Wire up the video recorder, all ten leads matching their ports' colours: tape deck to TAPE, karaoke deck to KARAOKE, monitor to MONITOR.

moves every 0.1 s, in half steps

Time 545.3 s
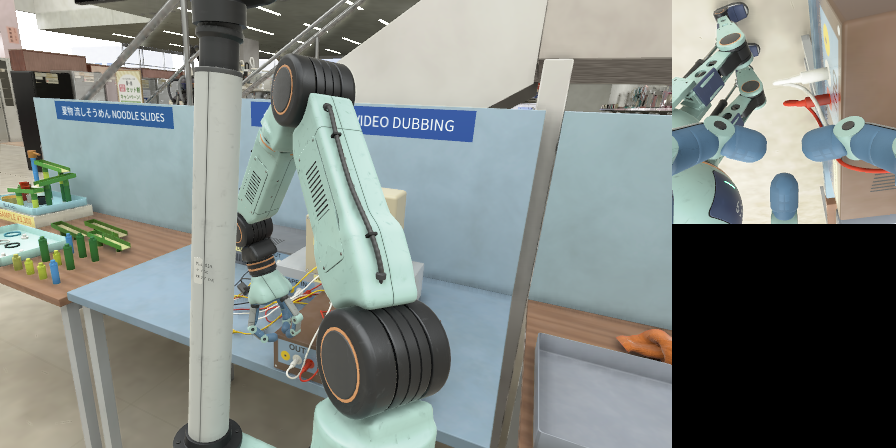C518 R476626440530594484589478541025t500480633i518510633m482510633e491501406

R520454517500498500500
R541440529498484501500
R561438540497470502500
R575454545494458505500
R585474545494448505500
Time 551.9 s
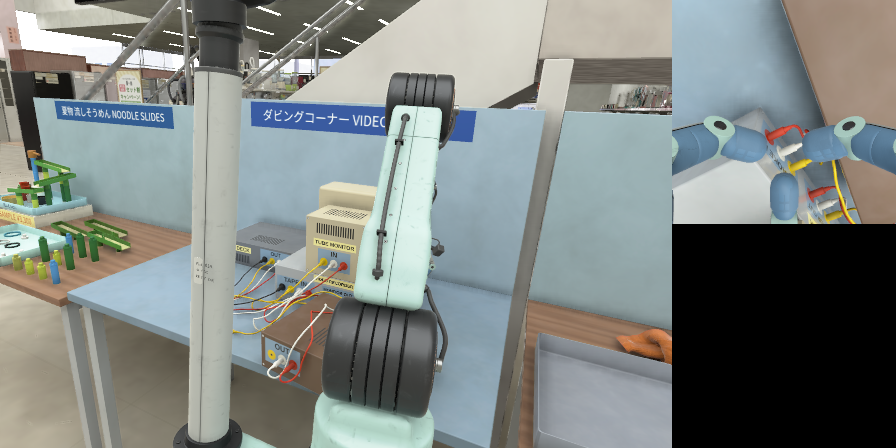C518 R546610484501600501400501492025t500480633i518510633m482510633e533505412

R378486475500496500500
R378492475498496501500
R378492475498496501500
R379492477498496501500
R379492477500496503500
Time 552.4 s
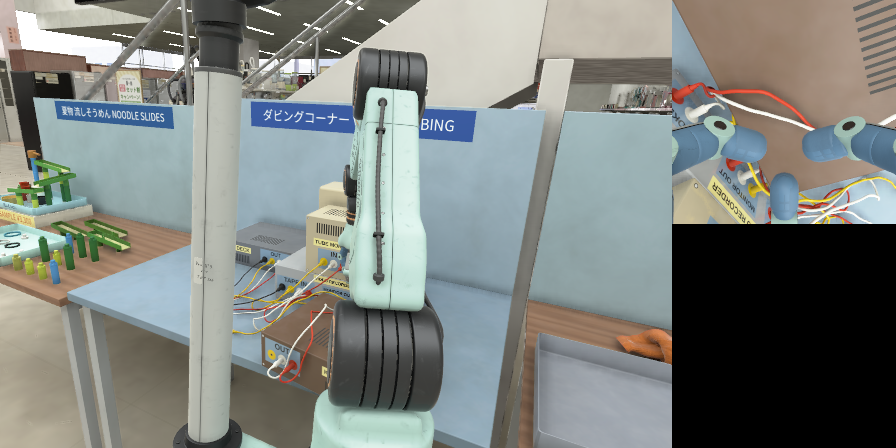C518 R513608477501600500401501488025t500480633i518510633m482510633e519498406

R381492476500496503500
R381494476498496501500
R379496480498496501500
R378502485498496501500
R378514495501496502500
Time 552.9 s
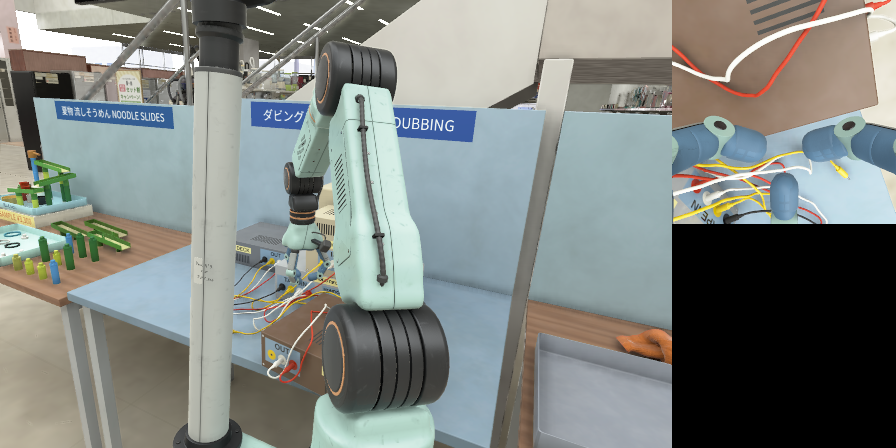C518 R479607472501600500401501484025t500480633i518510633m482510633e506497404

R381530507501496502500
R389546521498496501500
R398558533
R405566542501498502500
R410570546501496502500
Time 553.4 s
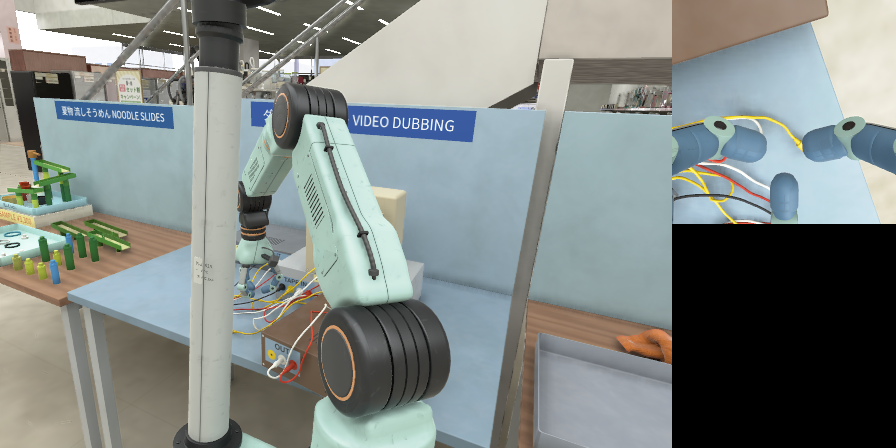C518 R451621479501600500402501481025t500480633i518510633m482510633e489511416

R413572547
R415576547
R427586546
R445594543
R472584530
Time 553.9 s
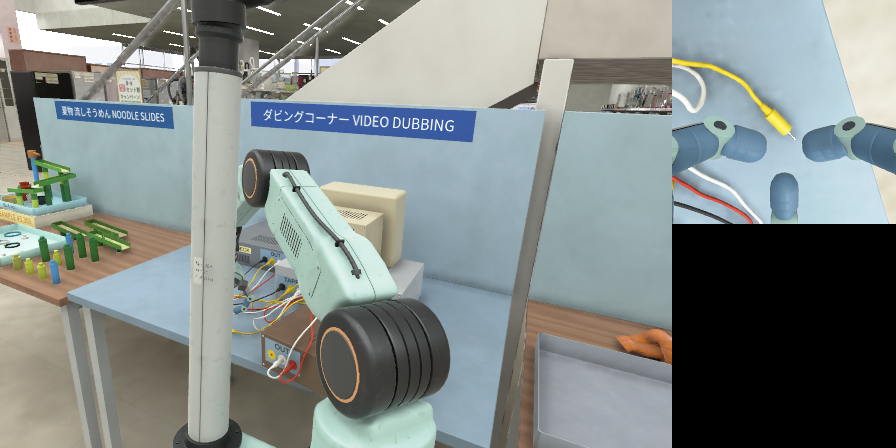C518 R431643490501600499402501480025t500480633i518510633m482510633e474538427

R496566518
R507538510
R505514504
hold
hold
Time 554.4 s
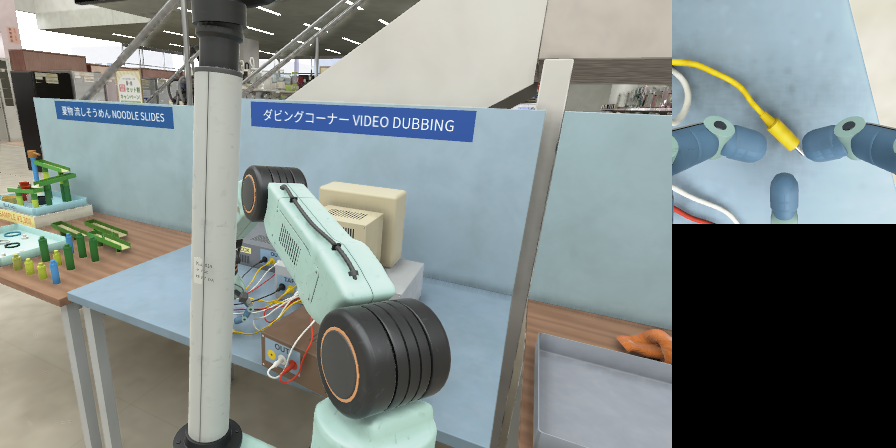C518 R431650492501600500402501481025t500480633i518510633m482510633e473545430

R508512504501502502500
R514524505501504502500
R511530505
R504530502
R500526500
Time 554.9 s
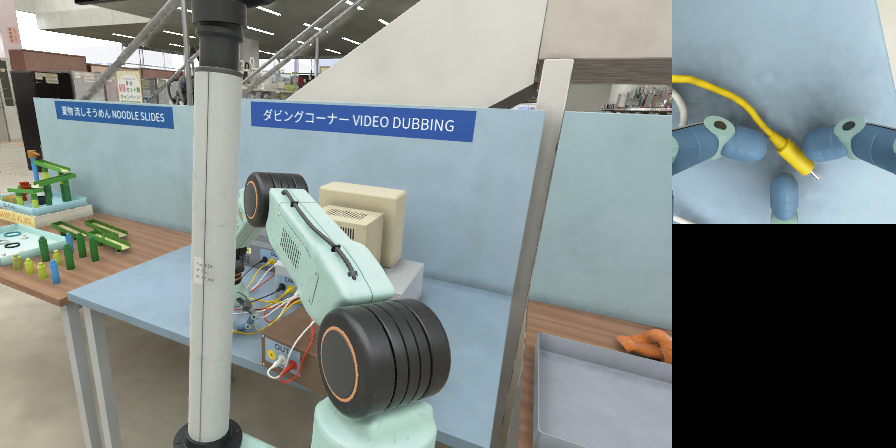C518 R433657493500600500402500482025t500480633i518510633m482510633e474548431

R500520500
hold
R502506499
Rt500504500i496498500m504497500
hold
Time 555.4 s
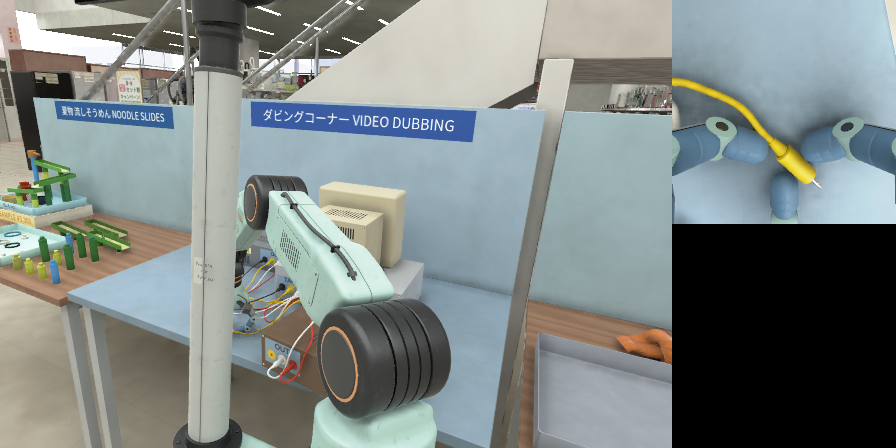C518 R433658493500600500402500482021t500482632i516509632m484509632e473550432

hold
Rt500503501i496498501m504498501
Rt500503501m504498501
Rt500504500i501500500
Rt500505500m499501500
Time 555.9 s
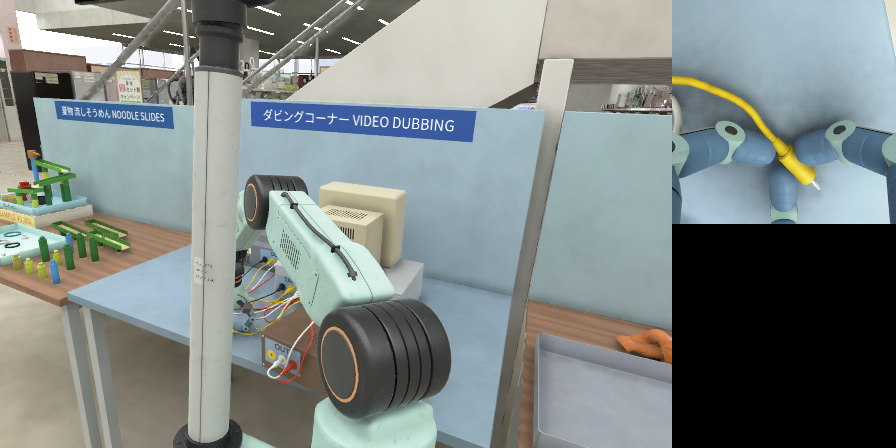C518 R433658493500600500402500482013t500486633i514508633m488507633e473549432

Rt500505500
Rt500504500
Rt500504500
Rt500501499i498498499m502498499
Rt500504497i493495496m507496496
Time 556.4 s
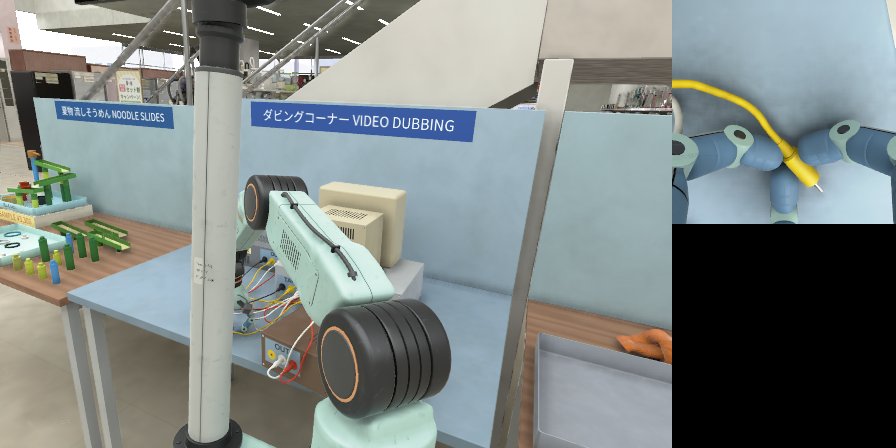C518 R433658493500600500402500482012t500490632i515510632m488507632e474550432

Rt500507495i489493493m511493493
Rt500507495i489493493m510494493
Rt500507496
Ri489493493
hold
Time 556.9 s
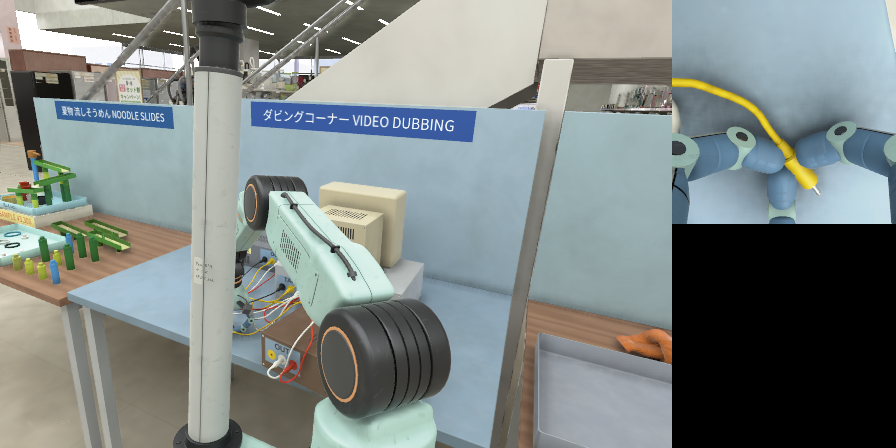C518 R433658493500600500402500482006t500492631i513509631m492503630e473550432

Rm509497495
hold
R500502500
R500494500
R499484498
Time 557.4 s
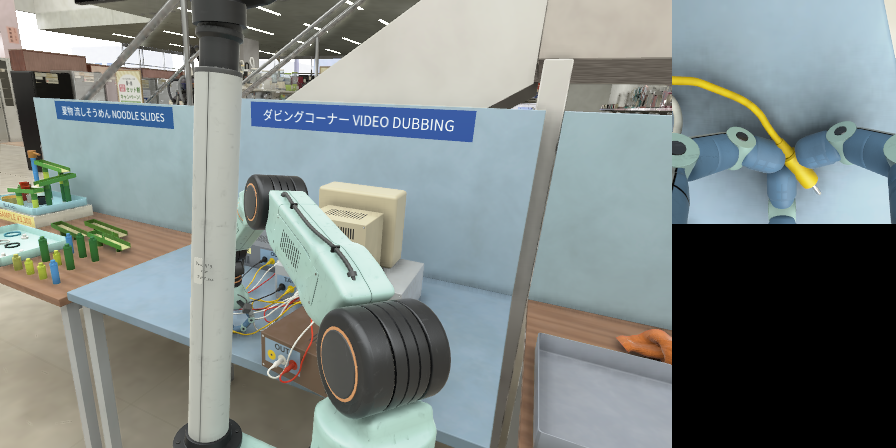C518 R433658493500600500402500482006t500492631i513509631m492503630e474549432

R496468491
R494454482
R490442465
R485432452
R484422445
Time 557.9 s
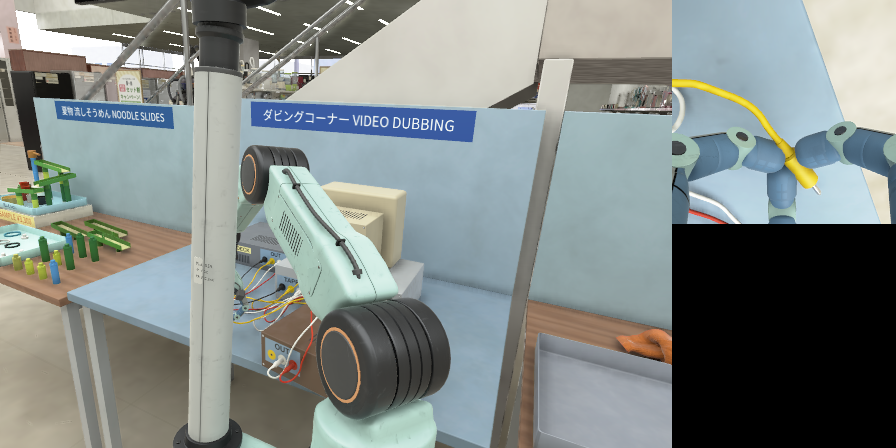C518 R431645486500600501402500482006t500492631i513509631m492503631e474536426

R489412444
R495404446
R500400453
R505394459
R510394466
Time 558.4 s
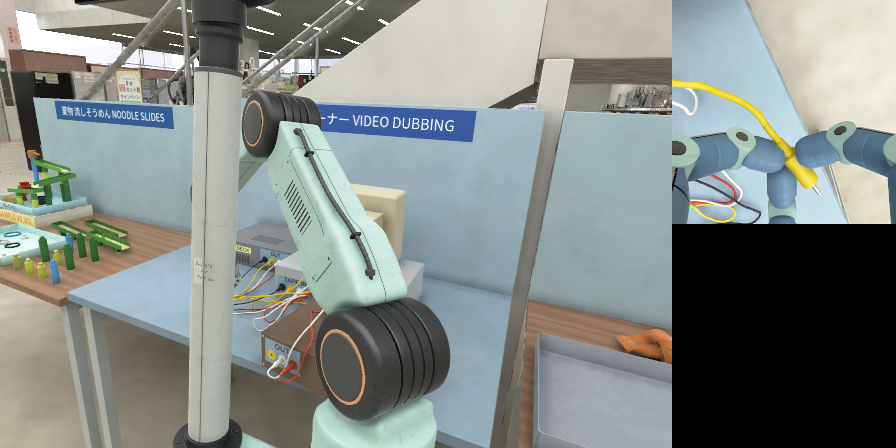C518 R431616471500600501402500482006t500492631i513509631m492503631e478514413

R512394469
R513394471
R513394471
R513400473
R509420479
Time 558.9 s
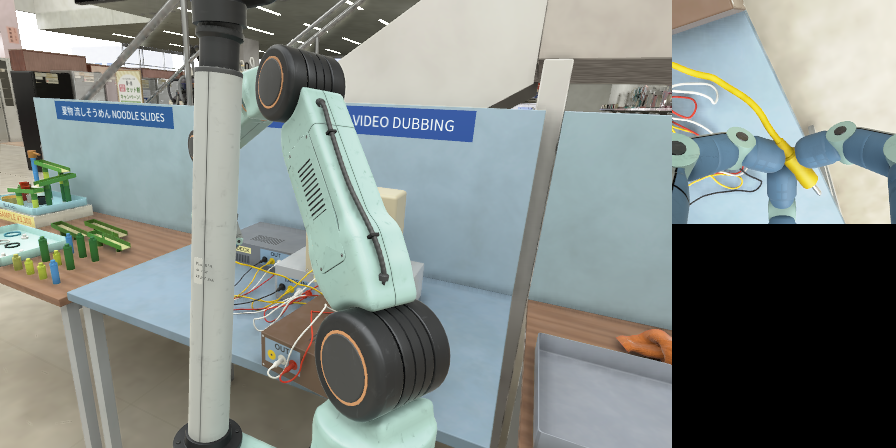C518 R434588463499600501402500482006t500492631i513509631m492503631e487499401

R507440485
R504470492
R502490499
hold
hold
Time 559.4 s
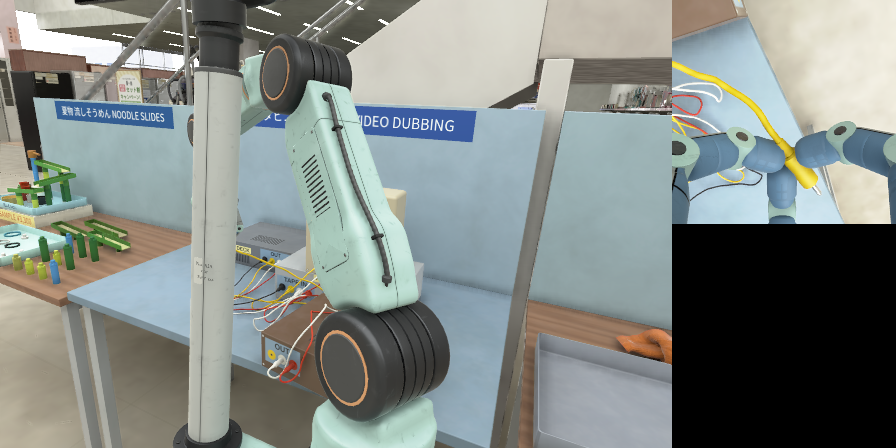C518 R435582462500600500402500482006t500492631i513509631m492503631e489497398

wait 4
R497502500
hold
R500500500
hold
R495496496
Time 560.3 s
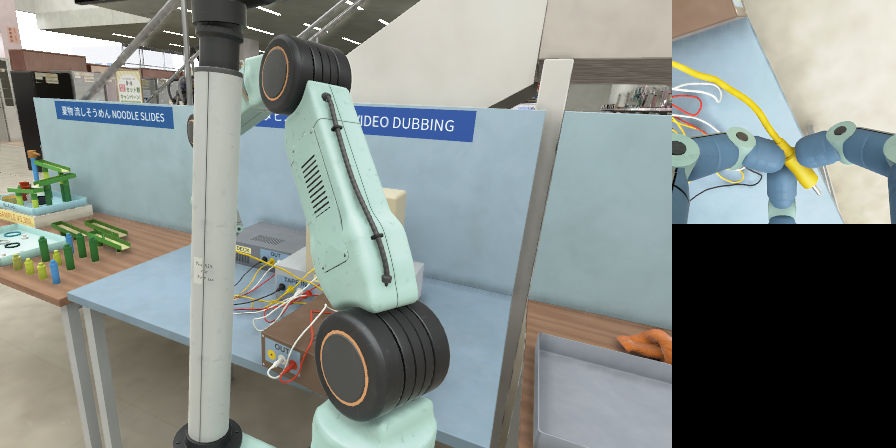C518 R435582462500600500402500482006t500492631i513509631m492503631e489497398

R482490493
R474486492
R473484490
R473484490
R473484490
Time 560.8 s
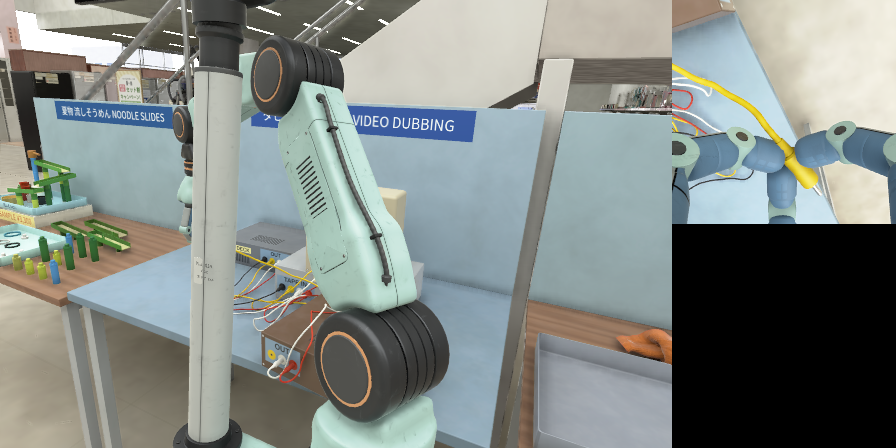C518 R428579459500600500402500482006t500492631i513508631m492503631e486497397

R473484490
R474484492t500507495i488493493m509496494
R473484490
R472484488
R479488491
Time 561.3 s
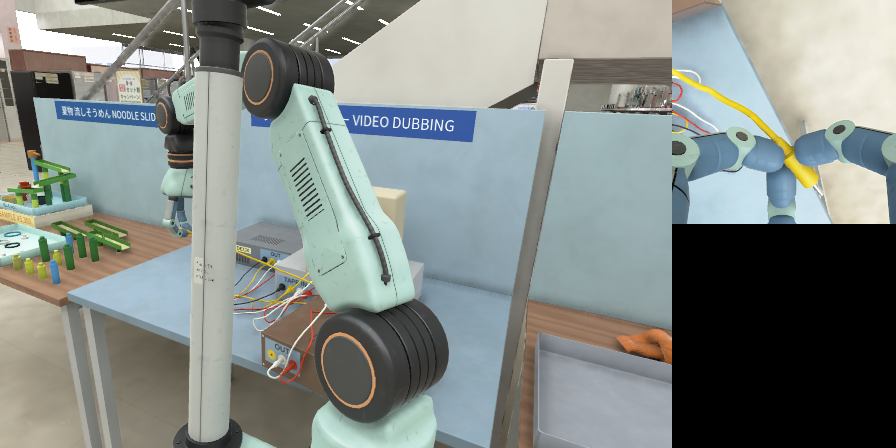C518 R421574457500600500402500482005t500492632i514508632m492503631e483498397

R489494495
hold
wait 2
R503500500
R523506498
R546514496500504500500
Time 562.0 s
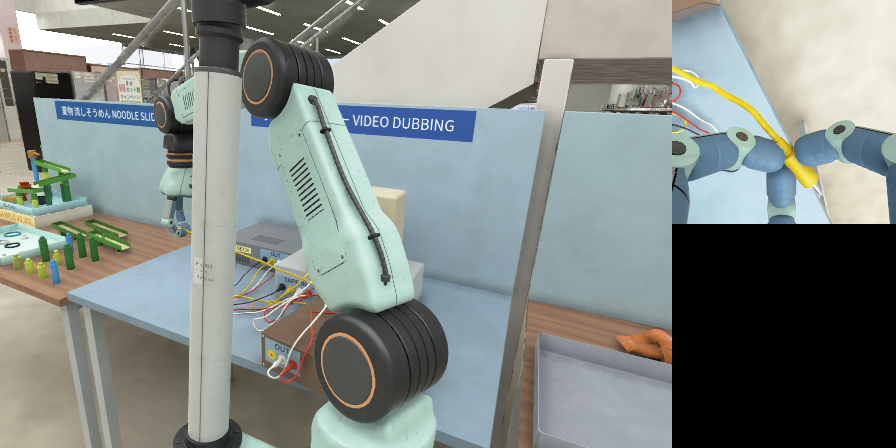C518 R423575456500600500402500482005t500492631i513508632m492503631e483498396

R569520492500520500500
R583524491500540500500
R586526492500556500500
R586526492500566500500
R583524491500570500500
